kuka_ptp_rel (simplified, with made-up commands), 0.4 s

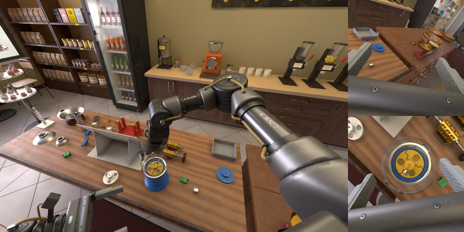R joints 94 14 -108 98 -64 -16 -28, 569 -65 270, 31 12 -94, 37 -93 0, 110. L joints 49 60 -83 143 -6 1 -115, 312 64 394, 7 -99 -11, -98 -9 20, 110. Torso joints 886. Base. Camera 133 -28 816, 75 -25 -61, -32 -95 0

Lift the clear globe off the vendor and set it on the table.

R: PTP_REL {A1 -2.52, A2 -0.19, A3 -1.01, A4 -1.65, A5 1.86, A6 -1.82, A7 -1.83}
L: PTP_REL {A1 0.07, A2 -0.13, A3 0.01, A4 -0.09, A5 -0.05, A6 -0.05, A7 0.10}
